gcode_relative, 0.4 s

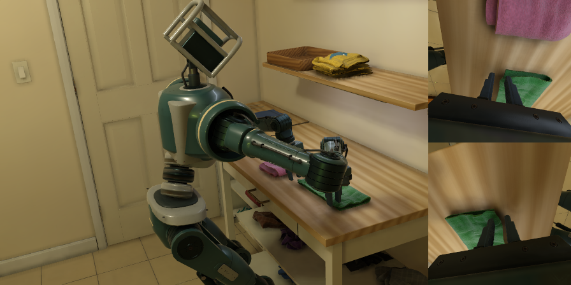R 389 -237 818, 12 15 -98, -99 -4 -13, 23. L 378 0 819, 14 -15 -98, 99 2 14, 23. Base. Camera -376 -1358 1524, 30 89 -33, 93 -35 -9

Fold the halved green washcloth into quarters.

T1 G91 G1 X-0.1 Y-0.9 Z4.1
T2 G91 G1 X0.1 Y0.2 Z3.6
